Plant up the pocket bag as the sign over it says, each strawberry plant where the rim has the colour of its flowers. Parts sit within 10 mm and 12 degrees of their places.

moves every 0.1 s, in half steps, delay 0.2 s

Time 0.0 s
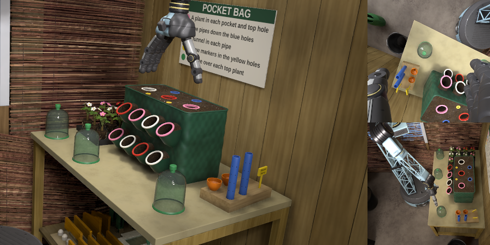C516 R500558588500600500415500552152t500408676i530590678m500590678r470590678e426400579

hold
Ri500503499r500503499
Ri500513494r500513494
Ri500520490r500520490
Ri500527483r500527483
Ri500521485r500521485
Ri500513490r500513490
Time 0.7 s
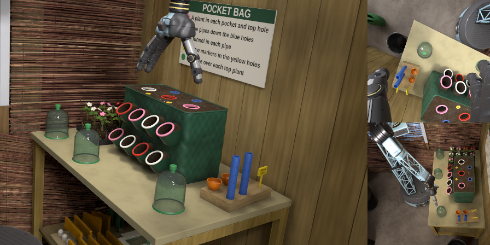C516 R500558588500600500415500552152t500408676i530606671m500590678r470606671e426400579

Ri500507494r500507494
hold
hold
hold
R500498500
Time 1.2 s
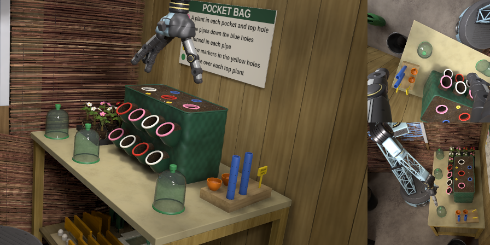C516 R500558588500600500415500552152t500407676i530624657m500590678r470624657e426400579

hold
Re496502501
hold
Re494506500
Re494504500
Re492506499
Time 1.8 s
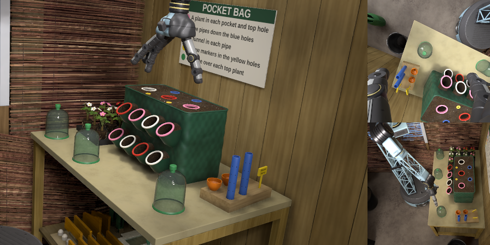C516 R500558588500600500415500552152t500407676i530625657m500590678r470625657e425401579

Re491506501
Re489508500
Re489508500
Re489508500
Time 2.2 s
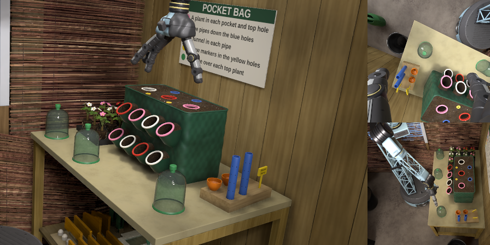C516 R500558587500600500415500552152t500407676i530625657m500590678r470625657e424402579

Re487510500
Re487512502
Re485512501
R498498499e485514501
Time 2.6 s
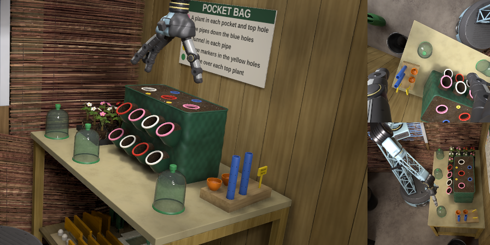C516 R500558588500600500415500552152t500407676i530625657m500590678r470625657e422404579

Re483514500
Re484516503
Re484516503
Re484518503
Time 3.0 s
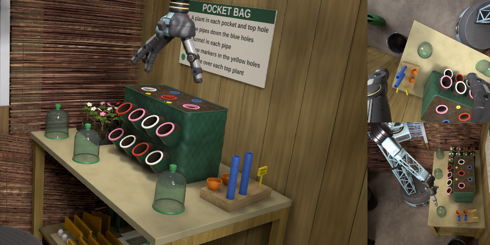C516 R500558587500600500415500552152t500407676i530625657m500590678r470625657e419406579

Re482518502
Re482518502
Re484518503
R500498500e484518503
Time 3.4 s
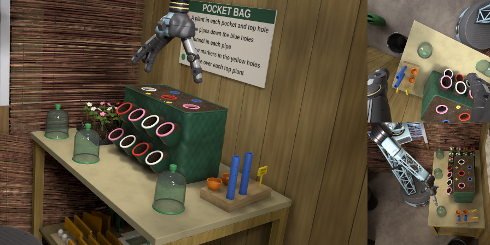C516 R500558587500600500415500552152t500407676i530625657m500590678r470625657e415410580

Re483518505
Re483520505
Re483522505
Re483522505
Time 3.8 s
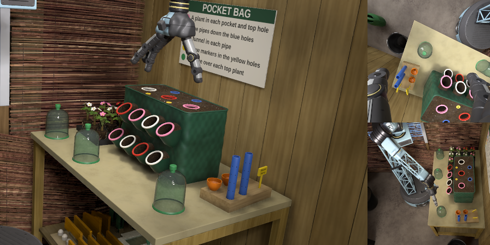C516 R500557587500600500415500552152t500407676i530625657m500590678r470625657e412413581

Re483522505
R500500500e483522505
Re483524505
Re483524505
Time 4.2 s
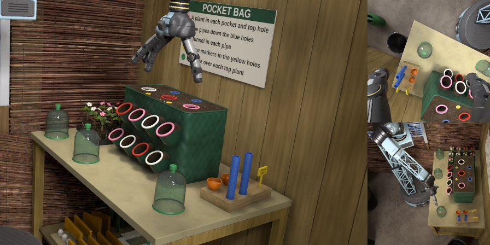C516 R500557587500600500415500552152t500407676i530625657m500590678r470625657e409417582

Re483524507
Re483524507
Re485526507
Re485524507
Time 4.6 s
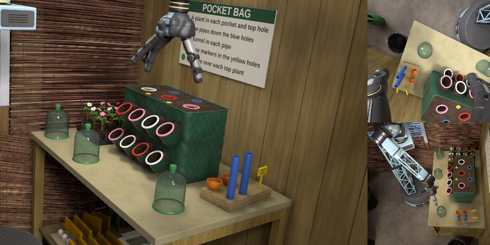C516 R500557587500600500415500552152t500407676i530625657m500590678r470625657e405422583

Re485526505
Re485526505
Re485526507
Re485526507
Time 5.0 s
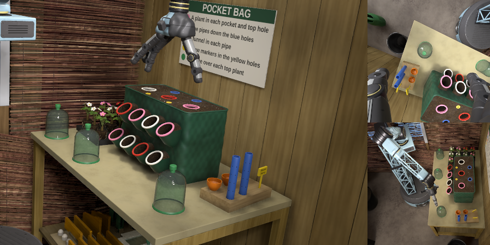C516 R500557587500600500415500552152t500407676i530625657m500590678r470625657e402427585

Re487528508
Re487528508
Re487528508
Re487528506
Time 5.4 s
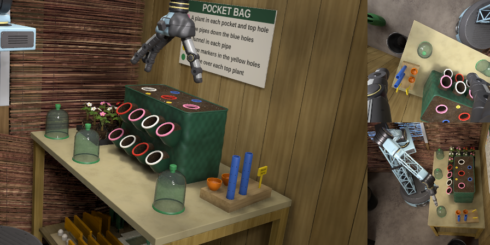C516 R500557588500600500415500552152t500407676i530625657m500590678r470625657e399432586

R500500500e489524507
Re490520505
Re492518506
Re494518504
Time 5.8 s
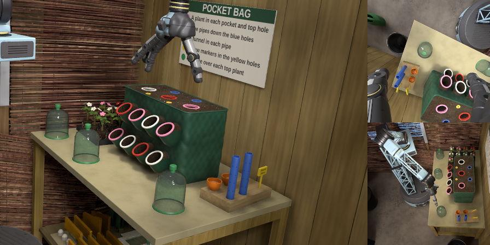C516 R500557588500600500415500552152t500407676i530625657m500590678r470625657e396438588

R500502500e494516504
Re494514504
hold
Re495510502
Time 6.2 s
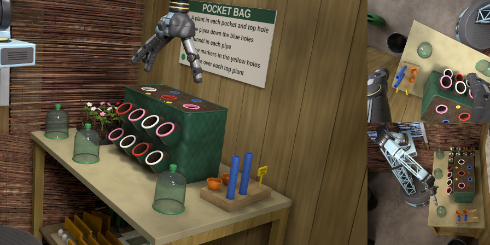C516 R500558587500600500415500552152t500407676i530625657m500590678r470625657e394441589

hold
Re497510501
R499500502
hold
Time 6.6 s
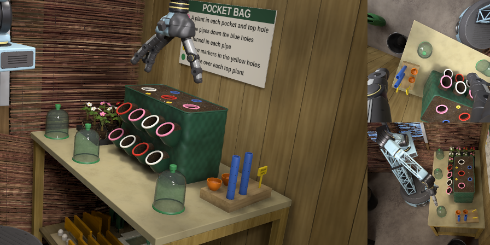C516 R500558587500600500415500552152t500407676i530625657m500590678r470625657e394443589

hold
hold
R490510511t500502500m500498500e500492517
R479520524497500501500t500506500m500494500e499480538
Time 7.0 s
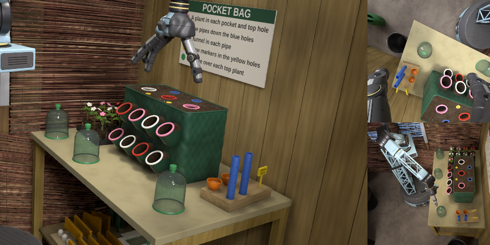C516 R500558588500600500415500552152t500407676i530625657m500590678r470625657e393444590

R462534548497502503500t500509500m500492500e499466563
R445544566495502502500t500510500m500491500e495464562
R432558580494502504500t500510499m500490499e492468554
R423564587494504504500t500509499m500490499e495476545
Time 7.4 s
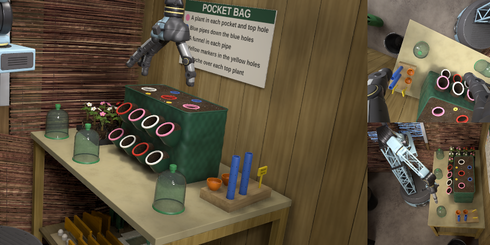C516 R496562592499600499415499552147t500413676i530625657m500584679r470625657e394440596

R423566592494504504500t500507500m500490500
R423566592494502504500t500506500m500490500
R423566592496502505500t500506500m500489500
R424566590496504505500t500507500m500489500
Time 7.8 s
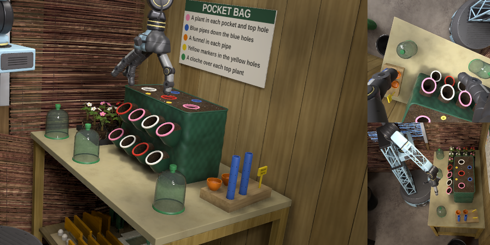C516 R480576612496600494416500555121t500425676i530625657m500569678r470625657e392434607

R424566590494504506500t500508500m500489500
R423566592494502506500t500508500m500489500
R423566592494502504500t500509499m500489499
R423566592494504504500t500509499m500489494
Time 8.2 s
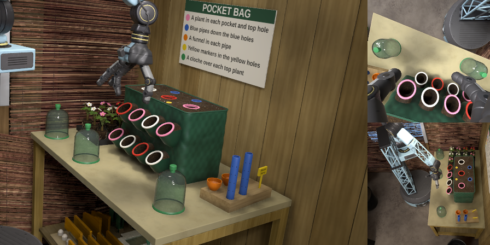C516 R464589630493599490418500557099t500433676i530625657m500556678r470625657e396433617

R423566592494504504500t500509500m500488489
R423566592496502505500t500509500m500489485e546522561
R425564588496502505500t500509500m500490488e547526565
R425564586494502504500t500510496m500496493e548530574
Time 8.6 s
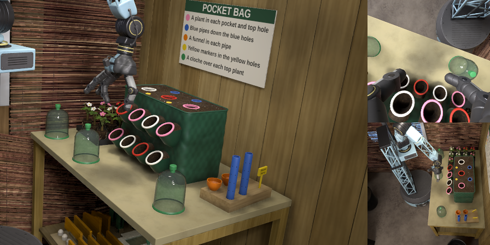C516 R451601647490599486419500559077t500442676i530625657m500542672r470625657e403434630

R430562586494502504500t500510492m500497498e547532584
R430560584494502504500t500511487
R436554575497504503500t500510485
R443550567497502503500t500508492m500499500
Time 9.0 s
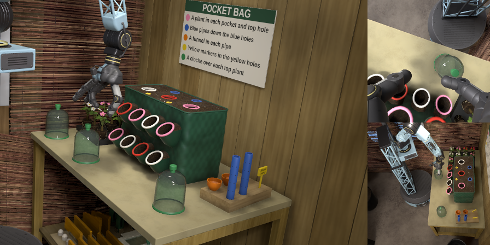C516 R434616667487597482420500560053t500456671i530625657m500533660r470625657e413440645

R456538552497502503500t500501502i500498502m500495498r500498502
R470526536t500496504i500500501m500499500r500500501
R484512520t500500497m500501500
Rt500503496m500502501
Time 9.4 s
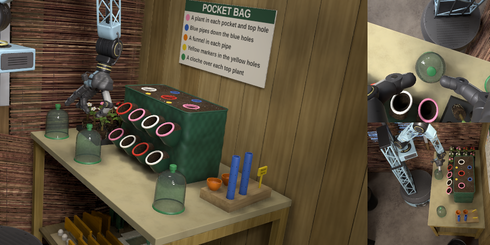C516 R423625679485597479421501561043t500464662i530624657m500529659r470624657e420447663

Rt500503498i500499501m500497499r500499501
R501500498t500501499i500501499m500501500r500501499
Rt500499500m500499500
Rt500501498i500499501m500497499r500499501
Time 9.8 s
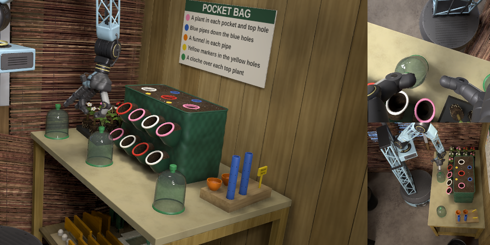C516 R422626681484597479421500561041t500465659i530623658m500529659r470623658e421448666

R506500496503500499500t500504498i500495504m500493498r500495504
R515500493508500494500t500499500i500502498m500502501r500502498
R528500487514500490500t500501500m500504501
R539498480520500486500m500505501
R544498477521500484500
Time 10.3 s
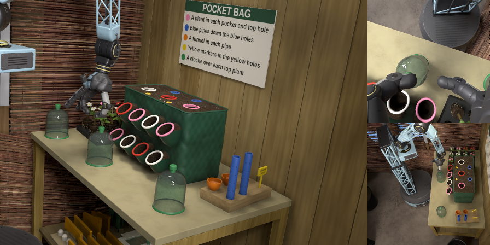C516 R424626680486597481421500561036t500466657i530621661m500526659r470621661e420448664

R541498480521500484500
R531498485515500486500
R520498490512500491500
R510498495
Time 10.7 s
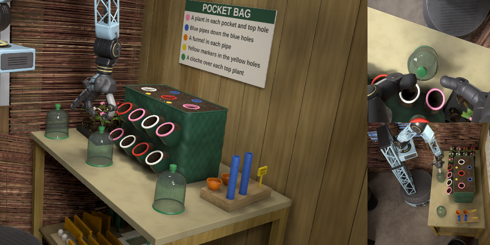C516 R431626677495600493421500561041t500466658i530625657m500531660r470625657e418445658

hold
hold
hold
R500512500
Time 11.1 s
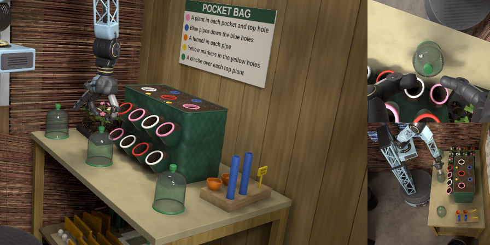C516 R435626675500600500421500561041t500466658i530625657m500531660r470625657e418444656

R500524500
R499540502
R497548501t500502500m500499500
R498546499t500503500i500499501m500498500r500499501
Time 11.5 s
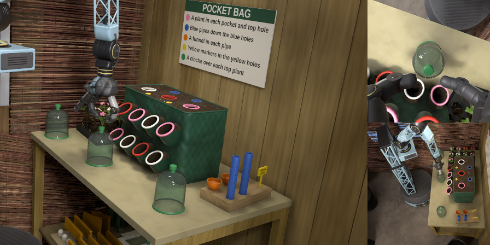C516 R435629675500600500421500561041t500466658i530625657m500531660r470625657e419446659

R500536500t500505499i500495505m500495498r500495505
R500528500t500503500i500500499m500498500r500500499
R500520500t500501500i500501499m500499500r500501499
R499512502t500503499i500498502m500495499r500498502
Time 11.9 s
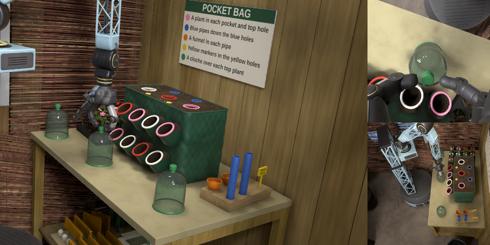C516 R435637675499600500421500562038t500468657i530624657m500530660r470624657e424453670

Rt500499501i500502499m500501501r500502499
R500500500t500502499i500499501m500496499r500499501
Rt500500501i500502498m500500501r500502498
Rt500504501m500496501
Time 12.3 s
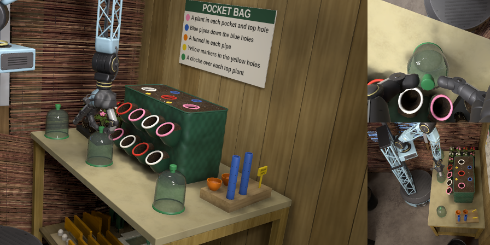C516 R435640675500600500421500562031t500471657i530623659m500526659r470623659e425456675

Rt500504501m500496501
Rt500505500m500496500
Rt500504500m500495500
Rt500499499m500495500
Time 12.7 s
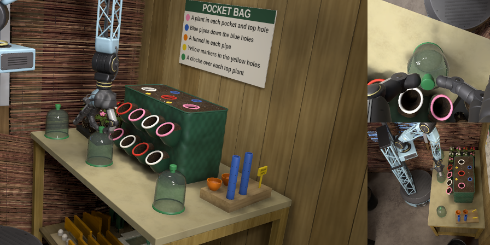C516 R435640675500600500421500562025t500474658i530622659m500522660r470622659e425456675

Rm500499500
Rt500502498i500501499m500497498r500501499
Rt500506498i500498502m500493496r500498502
Rt500508497i500494505m500489494r500494505
Ri500491507r500491507
Rt500507497i500492506m500488495r500492506
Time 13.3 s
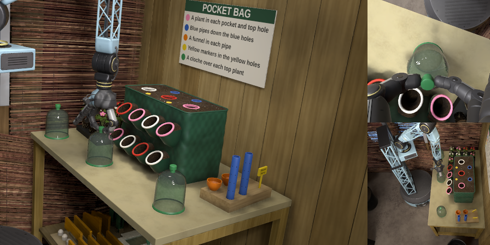C516 R435640675500600500421500562020t500476657i530621660m500519659r470621660e425456675

Ri500494504r500494504
Rt500507497
hold
R500496500i500502498r500502498
